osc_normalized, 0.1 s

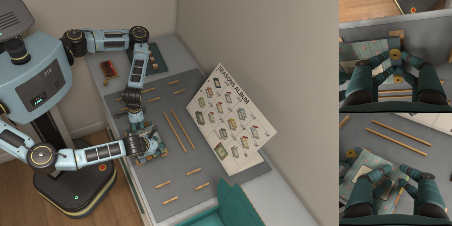R 547 157 74, 6 64 -77, 100 -9 1, 17, tips 19 -16 131, 19 17 131, -19 16 131, -19 -16 131. L 410 188 62, 1 0 -100, -78 63 -1, 19, tips 19 17 131, 19 -18 132, -19 -9 129, -19 8 129. Base. Camera 903 -374 1132, -30 53 -79, 84 54 4

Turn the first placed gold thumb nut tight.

[0.000, 0.000, 0.000, 0.000, 0.000, 0.000, 0.70, 0.000, 0.000, 0.000, 0.000, 0.000, 0.000, 0.000, 0.000, 0.000, 0.000, 0.000, 0.000, 0.004, -0.005, 0.000, 0.000, 0.000, -0.083, 0.92, 0.000, 0.000, 0.000, 0.000, 0.000, 0.000, 0.000, 0.000, 0.000, 0.000, 0.000, 0.000, 0.000, 0.000, 0.000]
